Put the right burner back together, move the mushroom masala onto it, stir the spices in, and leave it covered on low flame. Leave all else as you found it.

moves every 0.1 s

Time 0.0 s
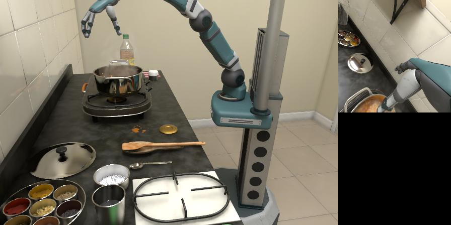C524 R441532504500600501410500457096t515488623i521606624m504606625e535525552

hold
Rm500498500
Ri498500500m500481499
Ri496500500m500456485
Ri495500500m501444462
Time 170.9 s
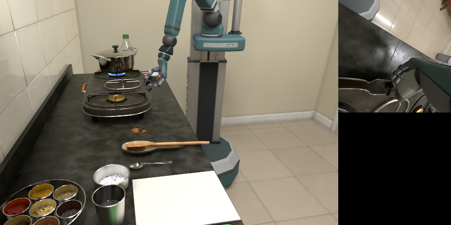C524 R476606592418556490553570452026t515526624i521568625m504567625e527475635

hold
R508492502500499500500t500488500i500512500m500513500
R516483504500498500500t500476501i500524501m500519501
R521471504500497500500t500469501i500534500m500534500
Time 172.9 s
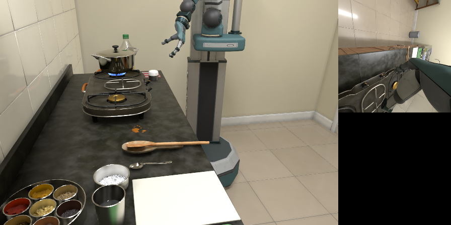C524 R500564593427568497538537415096t515488623i521601626m504606625e559450667

hold
hold
hold
hold
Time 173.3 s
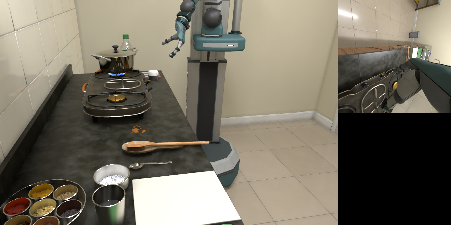C524 R500564593427568497538537415096t515488623i521601626m504606625e559450667

hold
hold
hold
hold
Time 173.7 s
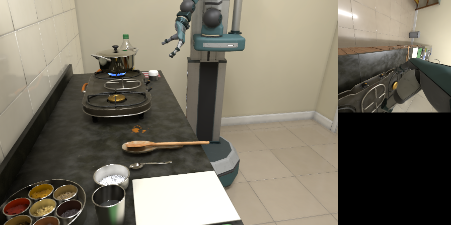C524 R500564593427568497538537415096t515488623i521601626m504606625e559450667

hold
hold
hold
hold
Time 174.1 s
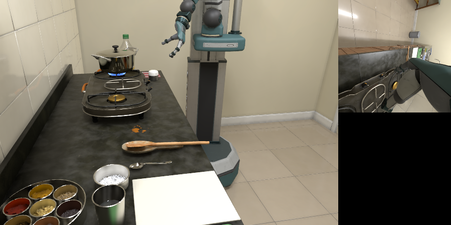C524 R500564593427568497538537415096t515488623i521601626m504606625e559450667

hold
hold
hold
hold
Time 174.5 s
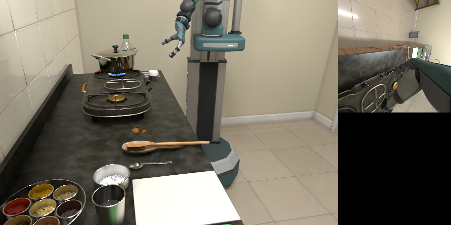C524 R500564593427568497538537415096t515488623i521601626m504606625e559450667

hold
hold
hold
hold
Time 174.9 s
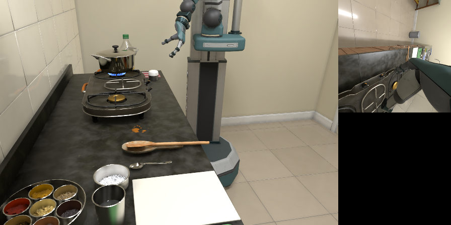C524 R500564593427568497538537415096t515488623i521601626m504606625e559450667

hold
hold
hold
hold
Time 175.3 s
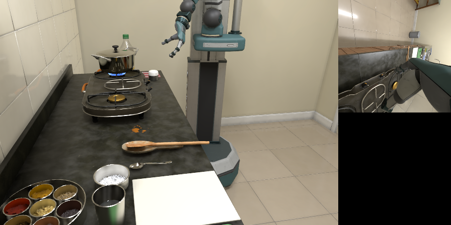C524 R500564593427568497538537415096t515488623i521601626m504606625e559450667

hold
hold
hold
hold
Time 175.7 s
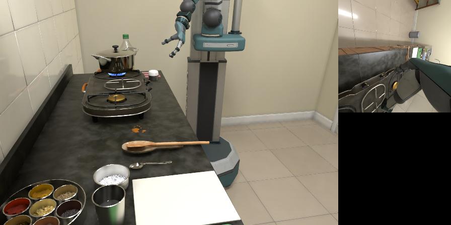C524 R500564593427568497538537415096t515488623i521601626m504606625e559450667

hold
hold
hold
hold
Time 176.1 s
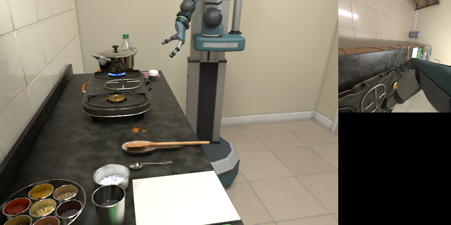C524 R500564593427568497538537415096t515488623i521601626m504606625e559450667

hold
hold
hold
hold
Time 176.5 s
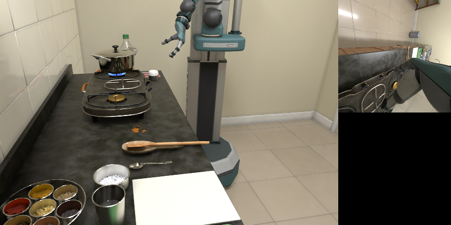C524 R500564593427568497538537415096t515488623i521601626m504606625e559450667

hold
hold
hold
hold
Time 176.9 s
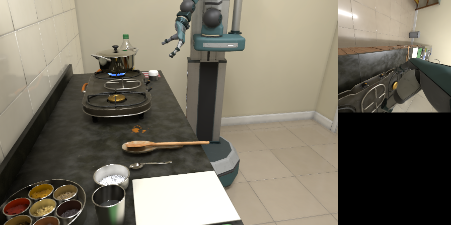C524 R500564593427568497538537415096t515488623i521601626m504606625e559450667

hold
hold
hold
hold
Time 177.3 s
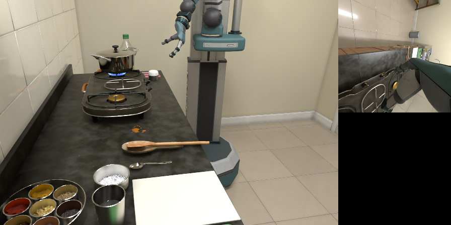C524 R500564593427568497538537415096t515488623i521601626m504606625e559450667

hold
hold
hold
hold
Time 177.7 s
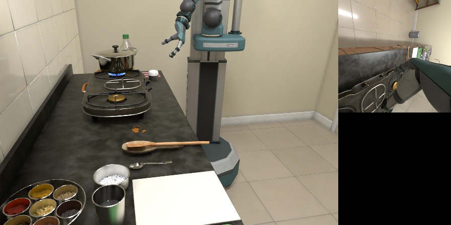C524 R500564593427568497538537415096t515488623i521601626m504606625e559450667

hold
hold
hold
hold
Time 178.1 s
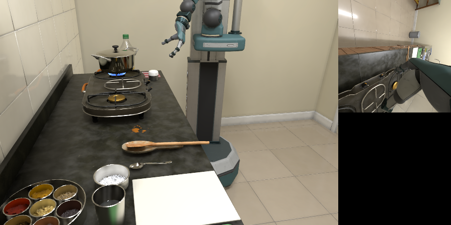C524 R500564593427568497538537415096t515488623i521601626m504606625e559450667

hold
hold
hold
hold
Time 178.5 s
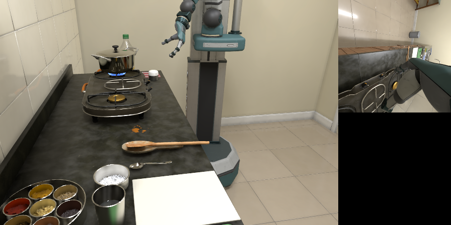C524 R500564593427568497538537415096t515488623i521601626m504606625e559450667

R494510501503496503500t500516501i500491500m500488500
R489520501506493505500
R485528501508490507500t500514501m500488500
R483529501509489507500t500511500i500492499m500488500
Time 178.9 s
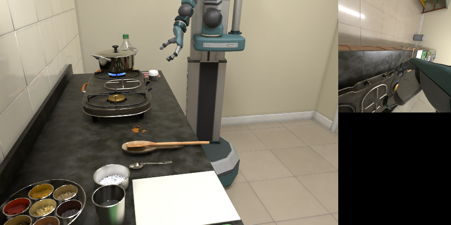C524 R497570594423564495543545422076t515503624i521592626m504595625e554452661

R483530503509489507500t500513500i500490500m500488500
R484529503508490506500t500513500i500489500m500488500
R485528501506492505500t500511500i500489500m500488500
R486528500505495504500t500509500i500489500m500488500
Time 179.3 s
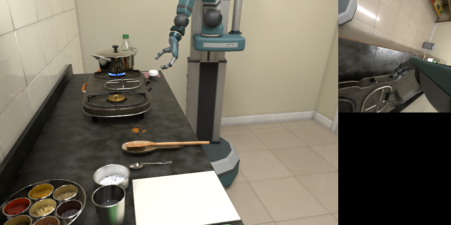C524 R490582594419558491548558434049t515516625i521581626m504581626e545457651

R487527500503497502500t500509500i500488500m500488500
R488526499502499501500t500501500i500497500m500499500
R489525499t501513497i500490498m500495498
R489525498500501500500t500503500i500496500m500496500
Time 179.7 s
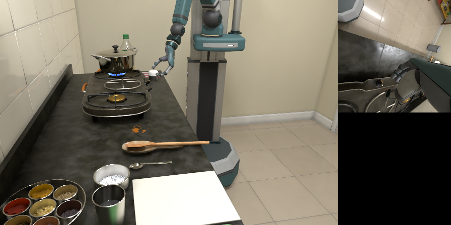C524 R485593594418556491548561437033t515523624i521571625m504572625e537464643

R489524498500502500500t501511497i500490498m500494499
R489522498500502500500t500498501i500500501m500498501
R489519498500502500500t500507498i500495498m500498499
R489515498t499495502i500503501m500501501
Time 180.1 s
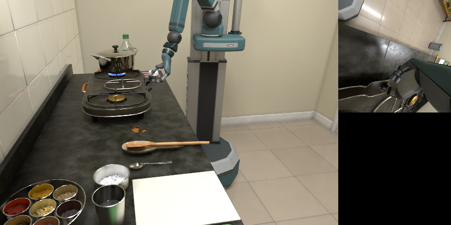C524 R480602593418556494547561436021t516530623i521565625m504567625e530471637

R489512497500502500500
R489510497t500495501
R493507498t500498500
Rm500499500
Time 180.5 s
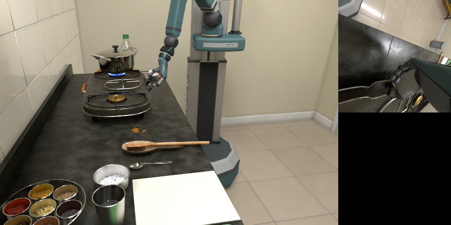C524 R476606592418556495545561435026t515527624i521567625m504568626e527475635

hold
hold
Rt500504500i500495500m500494500
hold
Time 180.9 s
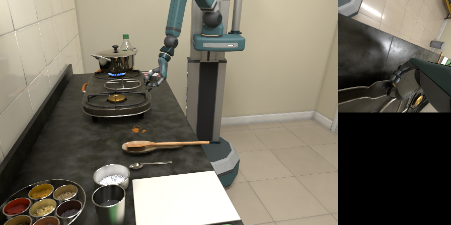C524 R476606592417556495545561435024t515527624i521566625m504566626e527475635

Rt500504500i500495500m500494499
Rt500504500i500495500m500494499
Ri500495500m500494500
Rt500503500i500495500
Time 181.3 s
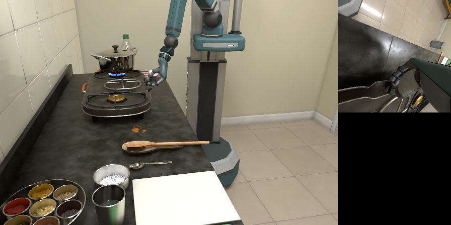C524 R476606592417556495545561435012t515532624i521559626m504558625e527475635

Rt500504500i500494500m500495500
Rt500504500i500496500m500494500
Rt500504500i500499499
Rt499500500i500498499m500499499
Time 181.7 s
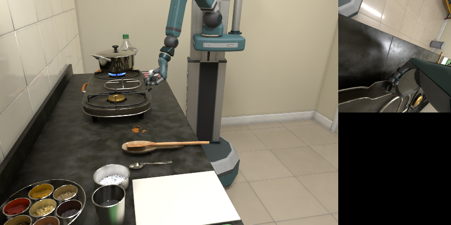C524 R476606592417556495545561435005t515535624i521557626m504554626e527475635

Rt501511496i500489496m501496497
Rt502522491i499482493m501492495
Rt504530486i498477490m501488494
hold
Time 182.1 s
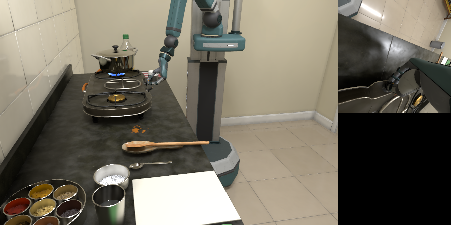C524 R476607592417556495545561435003t516537624i522555626m504554625e527475635

hold
hold
hold
hold
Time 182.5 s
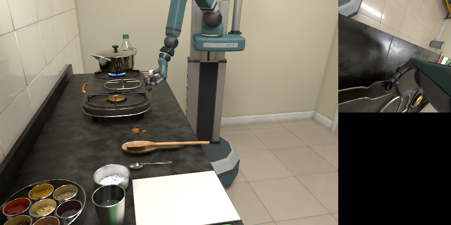C524 R476606592418556495545561435002t516537624i522554626m505553625e527475635

hold
hold
hold
hold
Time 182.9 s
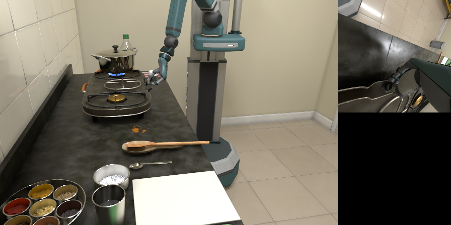C524 R476607592418556495545561435002t516537624i522554626m505553625e527475635

R499499502502498501500
R499499502505494501500
R499499502509490501500
R499499503511487501500
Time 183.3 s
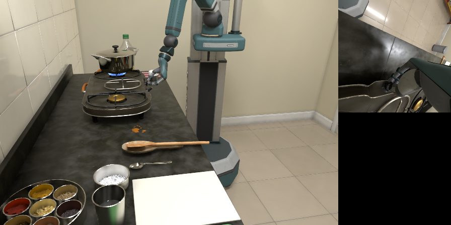C524 R476606592417556493549565443002t517537624i522555626m505552625e527475635

R499499503512485502500i497477489m500491495
R499499503511485502500
R498499503509486503500
R498499503507488502500
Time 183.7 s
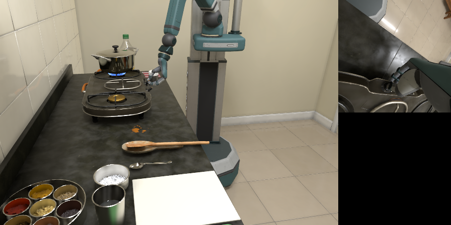C524 R476606592418556484557574464001t518537624i522556626m504550624e527475635

R498499502505492502500t500529486i498475488m500494497
hold
hold
hold
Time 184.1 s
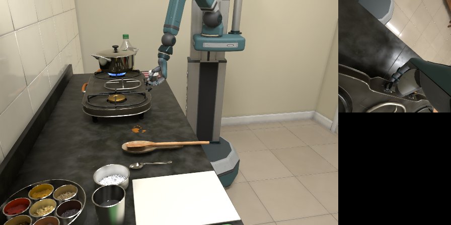C524 R476607593419556481559576471001t518538624i520557626m504550624e527475636

Rt500522491i499480492m501496498
Rt500508498i500493498m500499500
Rt500499500i501501500m500501500
Rt500496500i503503500m500503500
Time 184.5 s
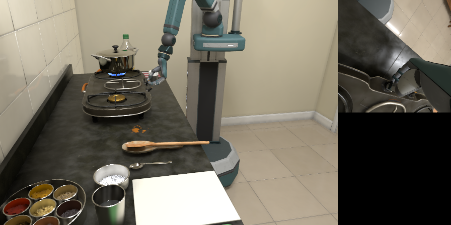C524 R476606592419555481559576471003t518537624i519559627m503551625e527474636

R499500501500500500500t499495499i501504499m500505499
Rt498486500i501511498m500517501
Rt497490501i501511498m500515501
Rt498494501i501506499m500511501
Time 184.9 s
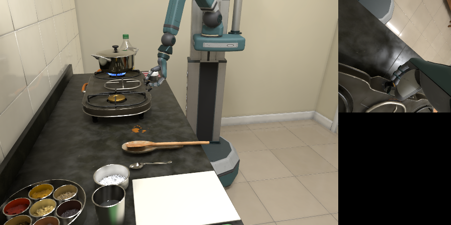C524 R476606593419555481559576471025t517527624i520568625m503564625e527474636

Ri501500500m501503500
Rt499501500
Ri500498500
hold
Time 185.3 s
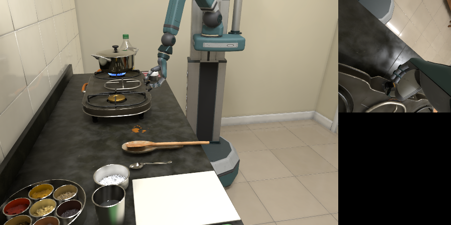C524 R476606593419555481559576471027t515526624i521568625m504568625e527474636

hold
R509492502500498500500t500488500i500512500m500512500
R517482503500497500500t500476500i500524500m500519500
R521469504500497500500t500469500i500533500m500534500
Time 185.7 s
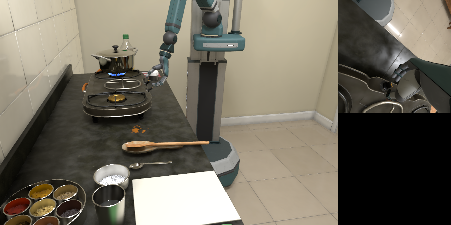C524 R479603593419555479559576473046t515517625i521578626m504577626e530471638

R520461504500497500500t500474500i500525500m500529500
R519453504t500482498m500520499
R519450503498501499500t500491498i500506498
R519455501493508498500i500503499
